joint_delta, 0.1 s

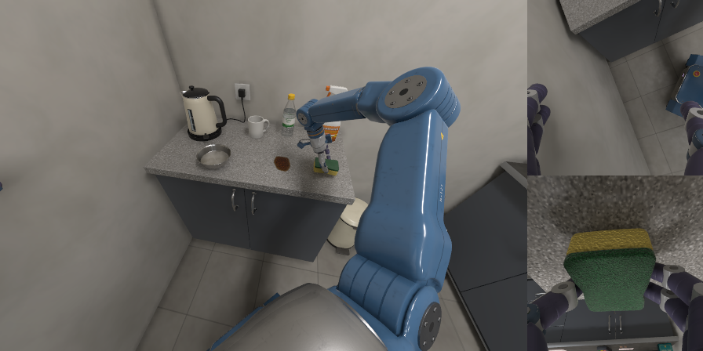R joints 145 44 82 -61 -79 49, 454 -572 47, -33 -30 -89, 67 -75 0, 54, tips 0 -36 146, 12 35 146, -12 34 146. L joints 171 7 79 10 -72 15, 567 211 358, 32 -27 -91, -91 -34 -22, 126, tips 0 75 145, 12 -74 147, -12 -74 147. Torso joints 614. Camera 144 -46 529, 58 -40 -71, -56 -83 1

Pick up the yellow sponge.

R528489546454536422485t500503500i500497500m500498500 L500499500500500500500
